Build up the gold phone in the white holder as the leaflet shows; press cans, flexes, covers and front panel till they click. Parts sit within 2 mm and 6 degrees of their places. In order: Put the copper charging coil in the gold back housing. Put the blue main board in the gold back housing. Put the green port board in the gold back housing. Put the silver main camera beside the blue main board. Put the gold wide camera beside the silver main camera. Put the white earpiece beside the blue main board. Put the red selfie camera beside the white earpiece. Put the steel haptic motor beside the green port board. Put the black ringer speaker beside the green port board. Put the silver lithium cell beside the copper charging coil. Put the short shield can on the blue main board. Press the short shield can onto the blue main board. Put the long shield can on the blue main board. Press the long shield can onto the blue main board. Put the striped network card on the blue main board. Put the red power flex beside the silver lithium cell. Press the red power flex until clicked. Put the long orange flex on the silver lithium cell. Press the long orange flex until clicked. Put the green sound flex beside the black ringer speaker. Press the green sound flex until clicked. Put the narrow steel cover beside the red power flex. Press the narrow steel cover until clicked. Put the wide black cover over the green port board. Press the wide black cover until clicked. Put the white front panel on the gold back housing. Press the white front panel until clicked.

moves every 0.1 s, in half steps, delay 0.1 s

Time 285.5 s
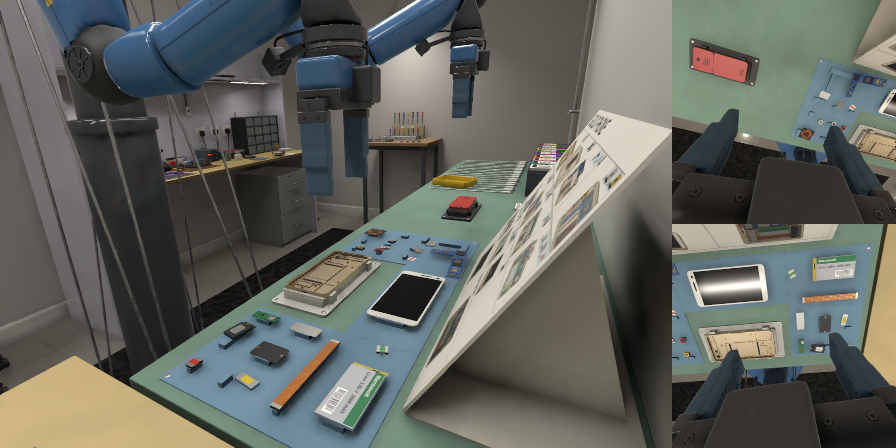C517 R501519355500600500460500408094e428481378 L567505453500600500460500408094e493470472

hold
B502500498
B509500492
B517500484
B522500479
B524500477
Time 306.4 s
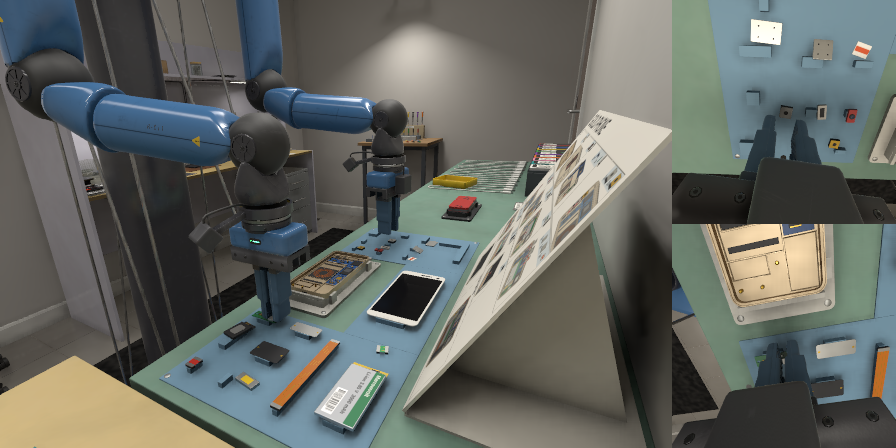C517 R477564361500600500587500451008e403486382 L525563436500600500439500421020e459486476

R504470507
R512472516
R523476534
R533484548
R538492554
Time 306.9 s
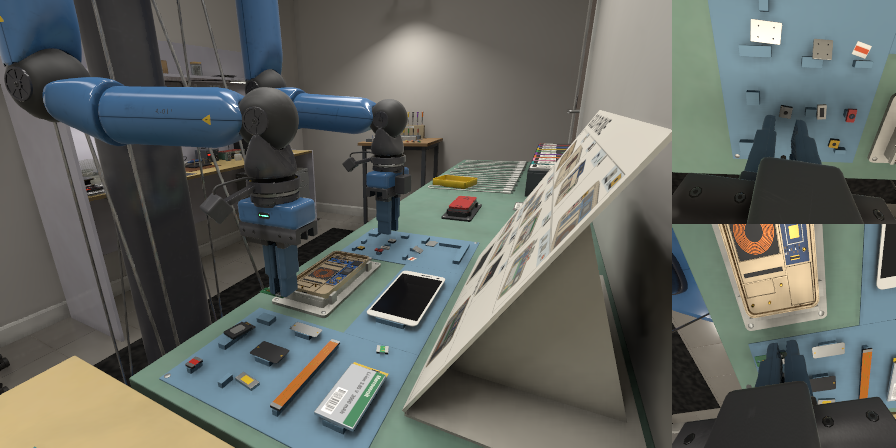C517 R482558368500600500587500451008e404486382 L525562436500600500439500421020e459486476

R536498553
R526508539
R516512524
R507510511
hold
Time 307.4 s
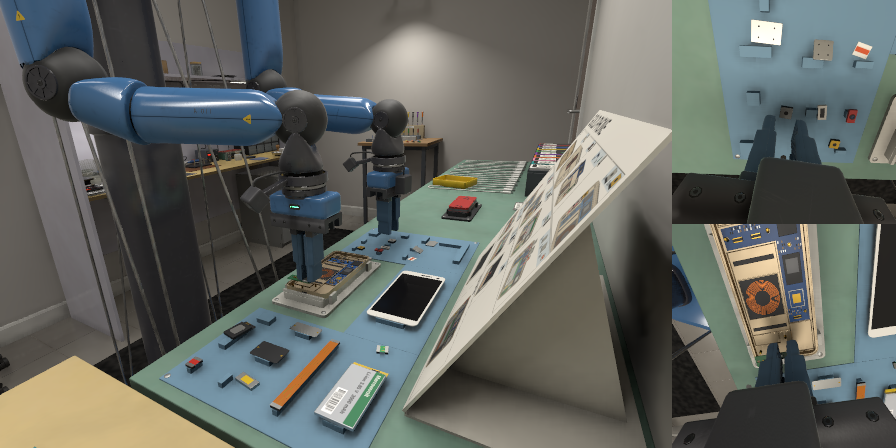C517 R488560377500600500587500451008e410486381 L525563436500600500439500421020e459486476

hold
hold
R500508500
R500514500
R500512500
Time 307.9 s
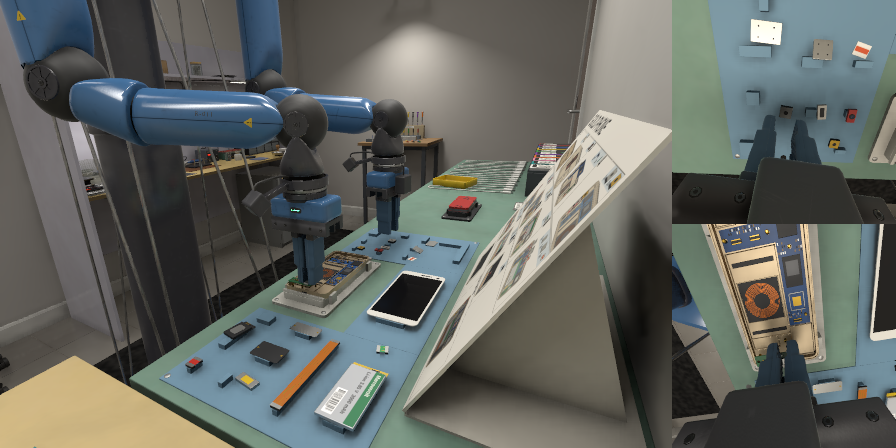C517 R488562377500600500587500451008e410486381 L525563436500600500439500421020e459486476

R500508500500502500505
hold
hold
hold
hold
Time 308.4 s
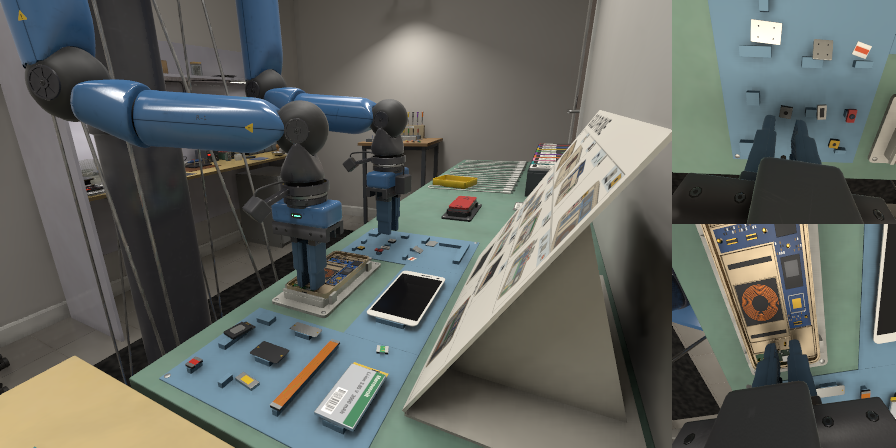C517 R488563377500600500587500451013e411486381 L525563436500600500439500421020e459486476

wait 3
R500490500 L500514500
R499480498500500500507 L498528499
R497476491500510500500 L498524499500498500500
R494480479500524500500 L500512500500498500490
R488488457500544500500
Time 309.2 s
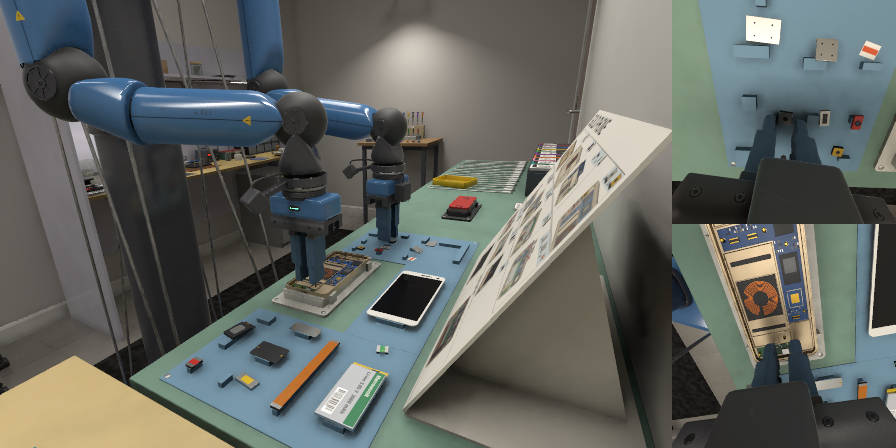C517 R488559375500600500584500446020e409486381 L525567436500600500439500421020e460486476

R483496438498564499500 L500500500
R478500428498578499500
R477500424500582500500
R479498420500582500500 L500500500
R479498420500584500500
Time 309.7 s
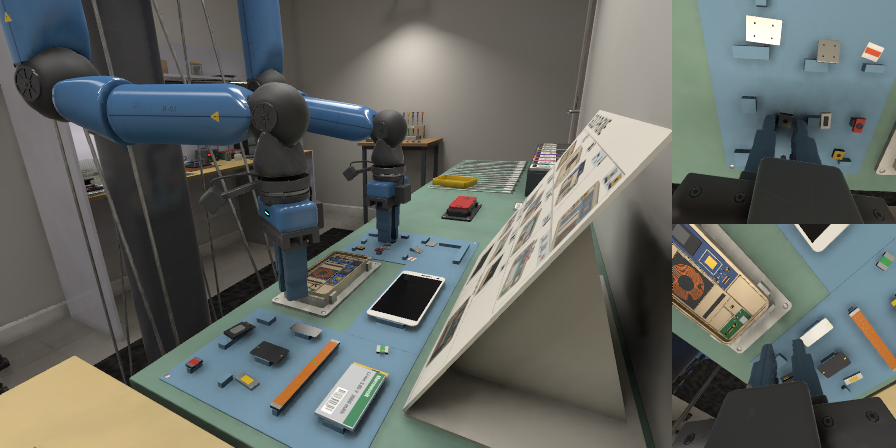C517 R482558357500600500532500405020e407486381 L525567436500600500439500420014e460486476

R478500422498584499500
R480502423498582501500
R479508425499578502500 L500500500500500500496
R481516431500572500500
R486522450498554499500
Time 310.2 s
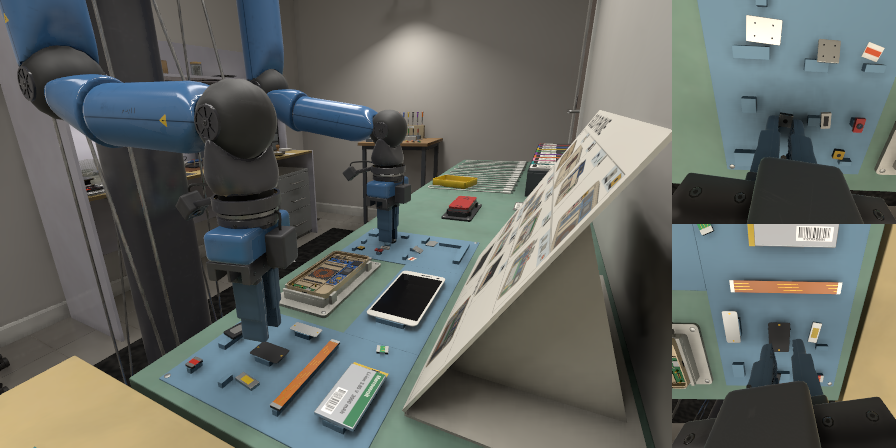C517 R476560334500600501451501413020e411486379 L525567436500600500439500420014e460486476

R492520470498532501500
R498512487498514501500
hold
R498500499500500500500
hold
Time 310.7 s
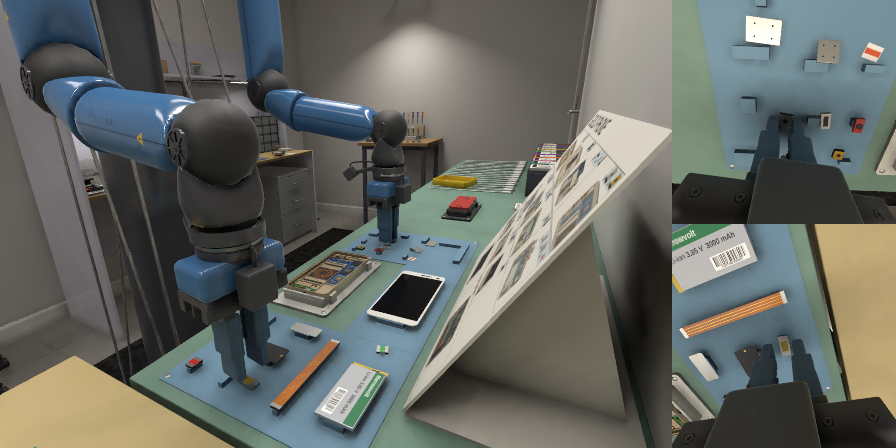C517 R475563330500600500438500421020e413486377 L525567436500600500439500420014e460486476

hold
L500488500
L499474498
L490470491
R499498502 L477470480500498500500
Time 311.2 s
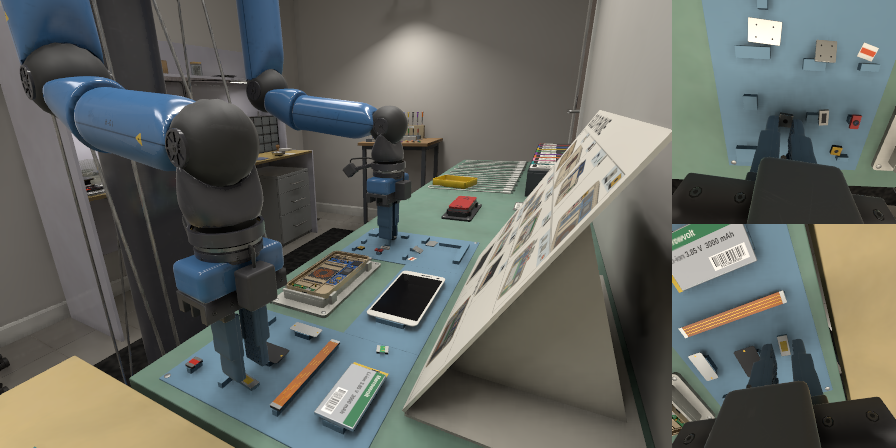C517 R475563330500600500438500421020e413486377 L524563435500600500439500420014e459486476

L456470459500494500500
L439472441500490500500
L427484432499490502500
L422496428498490501500
L426500429498490501500
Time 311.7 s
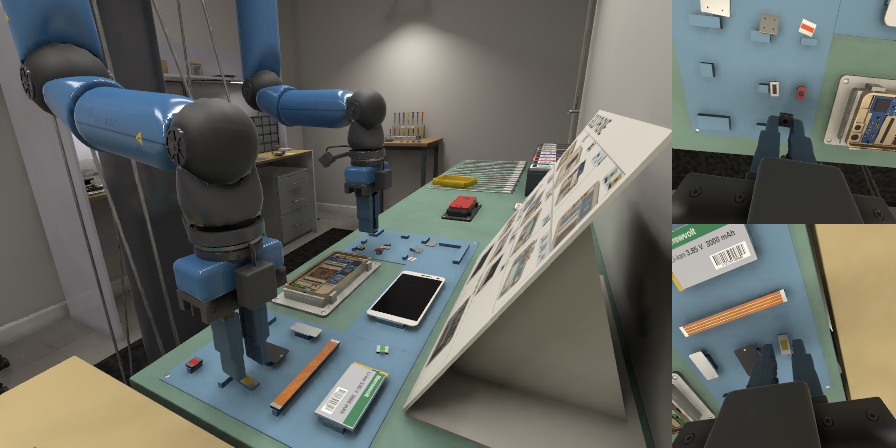C517 R474562330500600500438500421020e413486377 L508558420500600500446501416014e457486480

L432500435499490502500
L450506451499492502500
L468510469
L485508487
hold
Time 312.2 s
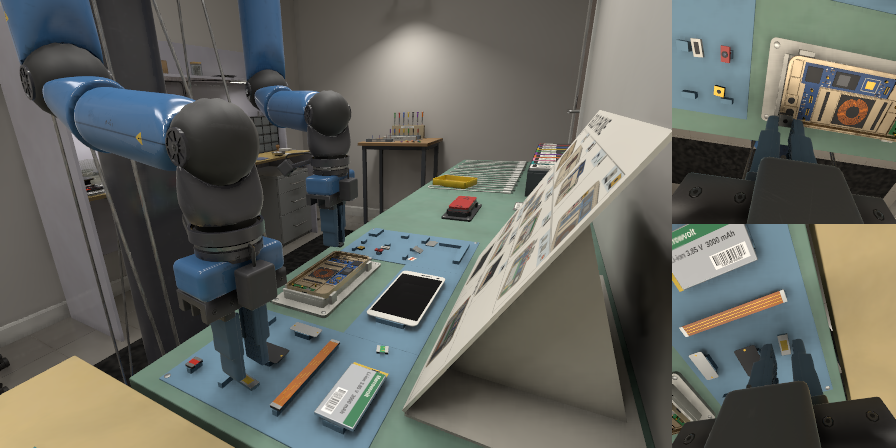C517 R474562330500600500438500421020e413486378 L496559409500600500451500413014e459486478

L500500500
hold
R500500500
L500508500
L502516501
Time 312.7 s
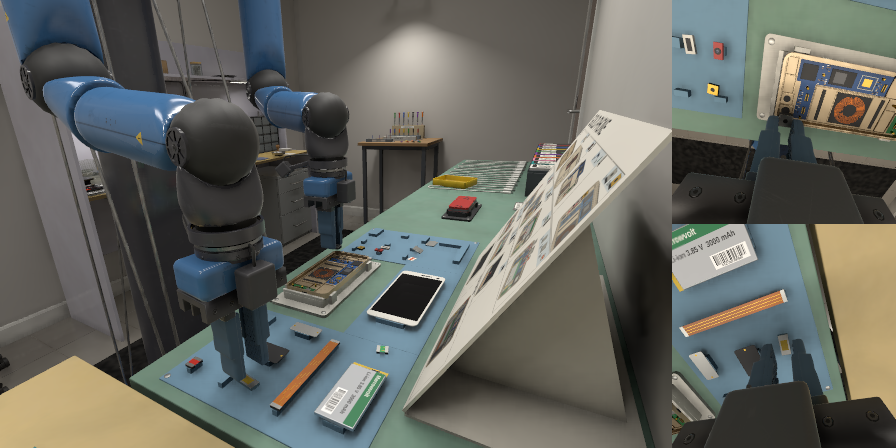C517 R474562330500600500438500421020e413486377 L496560409500600500451500413014e459486478

L502514501
L500508500500498500510
L501504498500498500505
hold
hold
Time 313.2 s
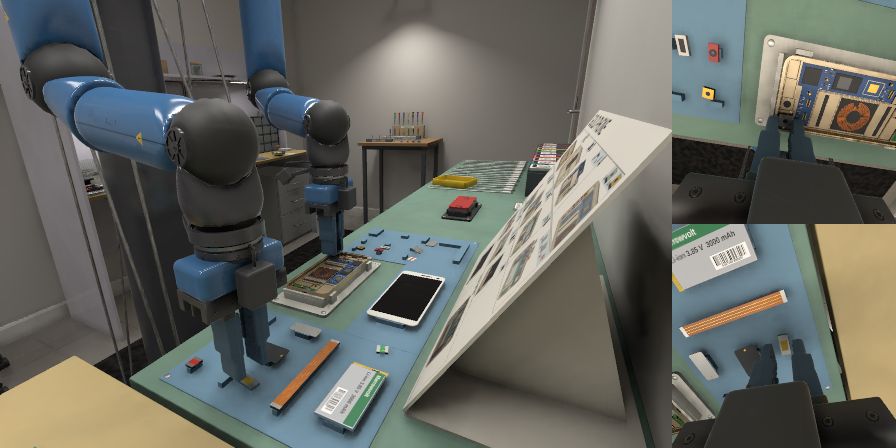C517 R475562330500600500438500421020e413486377 L496562409500600500451500413019e460486477

hold
hold
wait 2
L499490502
L499480502
L508478507500502500500
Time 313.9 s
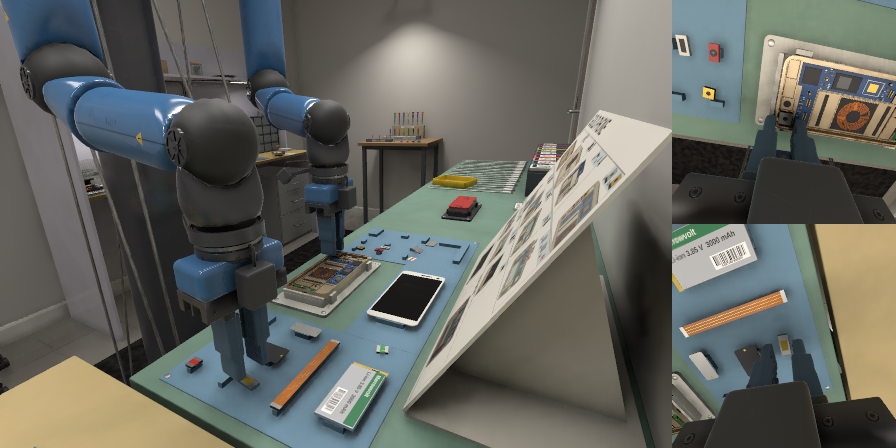C517 R475562330500600500438500421020e413486377 L496560409500600500451500413019e459486478

L518482516500504500500
L534490531500506500500
L549498546500510500500
L555508552500510500500
L553518552500510500500
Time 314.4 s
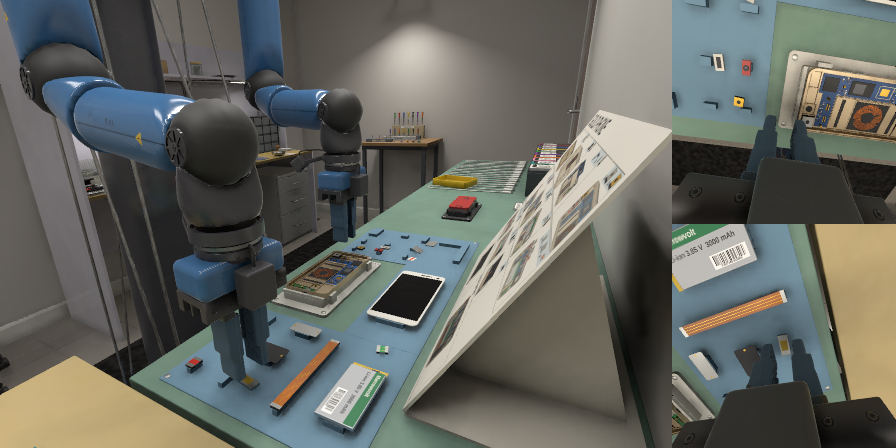C517 R474562330500600500438500421020e413486377 L505558417499600500446499416019e457486479

L541522538501508498500
L526520523501504498500
L512512510
L503504503
hold
